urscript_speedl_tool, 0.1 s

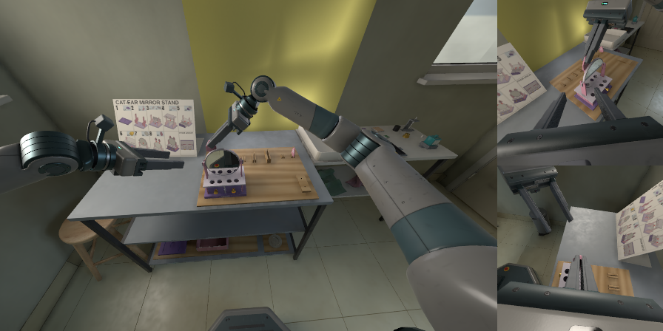R -135 349 504, -70 71 -7, -8 2 100, 4. L -250 352 416, 51 59 63, 79 -1 -62, 70. Base. Head -3 42. Camera 590, 0 67 74, 100 0 0

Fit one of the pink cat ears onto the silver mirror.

speedl(in_tool([-0.010, 0.001, 0.011, 0.00, 0.00, 0.00]), a=5) # right
rq_move(254) # right
speedl(in_tool([0.000, 0.000, 0.000, 0.00, 0.00, 0.00]), a=5) # left
rq_move(116) # left
set_base([0.000, 0.000, 0.00])
set_head([0.00, 0.00])
